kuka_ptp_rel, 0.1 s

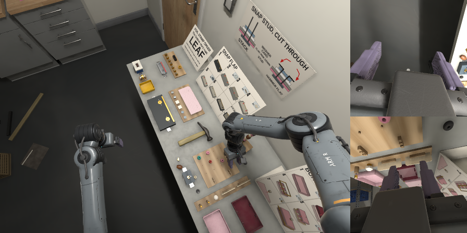R joints 55 31 -120 64 -65 6 116, 255 -335 114, -54 -11 -83, 21 -98 0, 40. L joints -2 -1 3 102 -2 -100 -1, 420 260 264, 0 0 -100, 0 -100 0, 94. Torso joints 755. Base. Camera 215 -9 1042, 36 -6 -93, -17 -99 0

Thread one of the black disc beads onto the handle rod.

R: PTP_REL {A1 0.12, A2 1.15, A3 -1.68, A4 0.16, A5 1.49, A6 -1.81, A7 -4.52}
